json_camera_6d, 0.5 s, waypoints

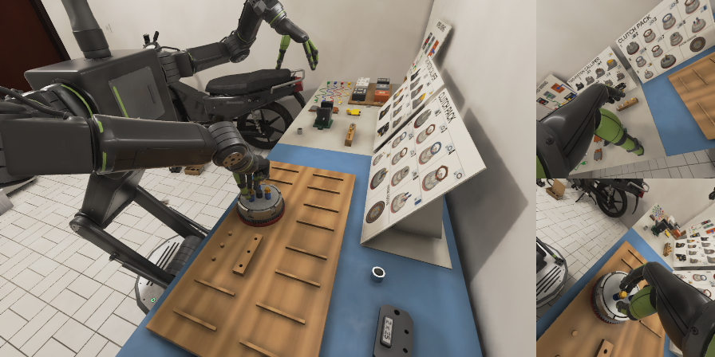R -48 31 634, 8 80 59, 28 -59 76, 23, tips 14 28 124, 24 66 125, 6 66 125, -10 41 61, -22 39 55. L 91 -374 800, 6 80 60, -97 -9 23, 96, tips 15 12 123, 21 -106 124, 4 -106 125, -13 -107 122, -28 -104 102. Base. Camera 505, -7 -80 -60
{"right": {"position": [-0.048, 0.031, 0.634], "rotation": [-0.958, -0.103, 0.268, 0.276, -0.591, 0.758], "gripper": 0.023, "thumb": [0.014, 0.028, 0.124], "index": [0.024, 0.066, 0.125], "middle": [0.006, 0.066, 0.125], "ring": [-0.010, 0.041, 0.061], "little": [-0.022, 0.039, 0.055]}, "left": {"position": [0.091, -0.374, 0.800], "rotation": [-0.238, 0.596, -0.767, -0.969, -0.093, 0.228], "gripper": 0.096, "thumb": [0.015, 0.012, 0.123], "index": [0.021, -0.106, 0.124], "middle": [0.004, -0.106, 0.125], "ring": [-0.013, -0.107, 0.122], "little": [-0.028, -0.104, 0.102]}, "base": [0.000, 0.000, 0.000]}

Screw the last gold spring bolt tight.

{"right": {"position": [-0.048, 0.031, 0.634], "rotation": [-0.955, 0.233, -0.185, -0.286, -0.553, 0.783], "gripper": 0.022, "thumb": [0.014, 0.028, 0.124], "index": [0.023, 0.066, 0.125], "middle": [0.006, 0.067, 0.125], "ring": [-0.010, 0.041, 0.066], "little": [-0.021, 0.039, 0.059]}, "left": {"position": [0.091, -0.374, 0.800], "rotation": [-0.238, 0.597, -0.766, -0.969, -0.092, 0.229], "gripper": 0.096, "thumb": [0.015, 0.012, 0.123], "index": [0.021, -0.106, 0.124], "middle": [0.004, -0.106, 0.125], "ring": [-0.013, -0.107, 0.122], "little": [-0.028, -0.104, 0.102]}, "base": [0.001, 0.000, 0.000]}
